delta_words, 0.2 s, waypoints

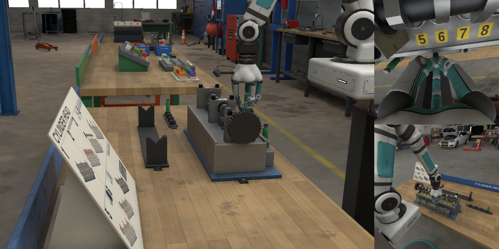R 199 334 1455, 0 100 0, 80 0 61, 4, tips 0 -9 147, 8 -2 149, 6 8 147, -7 9 148, -11 -3 146. Base. Camera 466, 0 26 96, 100 -1 0

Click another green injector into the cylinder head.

R right 1 down 11 tipaway 0 open 12t500519488i469510476m484477479r518477479l526508480 B500500500
